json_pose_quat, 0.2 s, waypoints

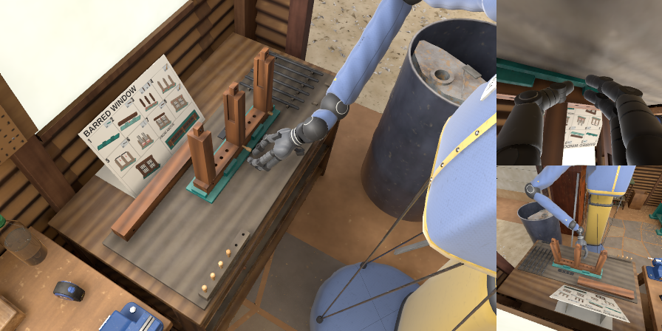R 652 -161 64, 66 18 -73, -26 97 0, 19, tips 0 -21 176, 15 20 178, -15 20 178. Base. Camera 345 605 1239, 22 -51 -83, -91 -41 0
{"arm": {"position": [0.652, -0.161, 0.064], "rotation": [0.367, -0.120, 0.921, 0.050], "gripper": 0.019, "thumb": [0.000, -0.021, 0.176], "index": [0.015, 0.020, 0.178], "middle": [-0.015, 0.020, 0.178]}, "base": [0.000, 0.000, 0.000]}

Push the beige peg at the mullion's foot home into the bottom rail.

{"arm": {"position": [0.656, -0.161, 0.065], "gripper": 0.018, "thumb": [0.000, -0.022, 0.176], "index": [0.015, 0.019, 0.178], "middle": [-0.015, 0.021, 0.178]}}
